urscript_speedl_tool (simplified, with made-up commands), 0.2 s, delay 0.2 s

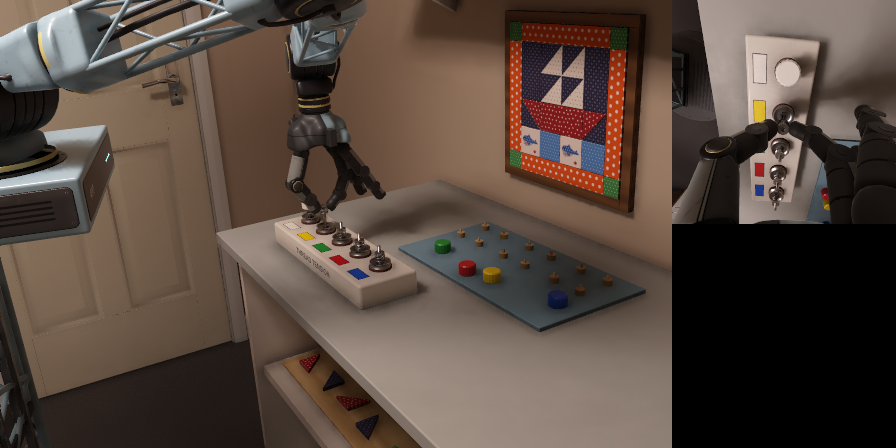R -60 433 1305, 0 100 0, 88 0 47, 13, tips 0 -20 175, 30 100 175, 0 16 177, -30 108 170. Base. Camera 541, -3 35 94, 100 8 0

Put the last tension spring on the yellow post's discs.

speedl(in_tool([0.002, 0.001, 0.014, 0.00, 0.00, 0.00]), a=5)
rq_move(255)
set_thumb([0.000, 0.000, 0.000])
set_index([0.000, 0.000, 0.000])
set_middle([0.000, 0.000, 0.000])
set_ring([0.000, 0.000, 0.000])
set_base([0.000, 0.000, 0.00])
